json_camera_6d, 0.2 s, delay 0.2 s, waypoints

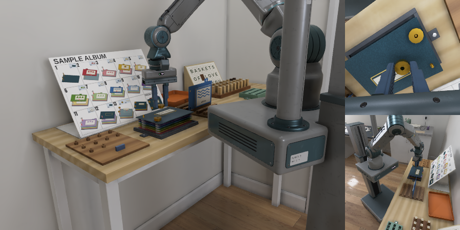R -41 -41 969, 4 95 30, -93 14 -33, 25. Base. Camera 338, -4 -96 -29
{"arm": {"position": [-0.041, -0.041, 0.969], "rotation": [0.355, 0.271, -0.895, -0.934, 0.139, -0.328], "gripper": 0.025}, "base": [0.000, 0.000, 0.000]}

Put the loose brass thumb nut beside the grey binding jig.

{"arm": {"position": [0.008, -0.042, 0.971], "rotation": [-0.567, 0.269, -0.779, -0.823, -0.136, 0.552], "gripper": 0.000}, "base": [0.000, 0.000, -0.001]}
